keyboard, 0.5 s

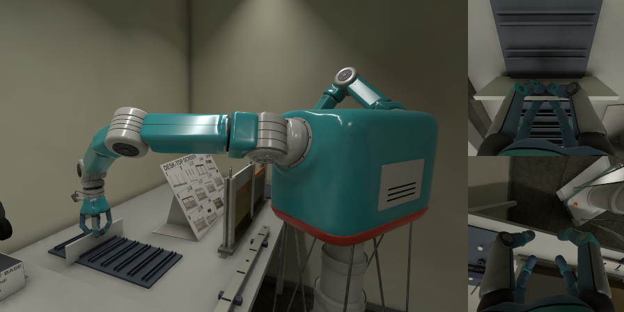R 313 329 1103, 0 100 0, -76 0 -65, 49, tips 0 -31 123, 32 0 123, 0 31 123, -31 0 123. L -432 417 753, 0 100 0, -39 0 92, 9, tips 0 11 122, 12 0 122, 0 -11 121, -11 0 122. Base. Camera 477, 1 19 98, 100 -3 0

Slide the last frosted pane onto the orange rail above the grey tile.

R> x1 L> d3 r19 w2 x9 thumb 0 0 2 index 1 0 1 middle 0 -1 2 ring -1 0 1
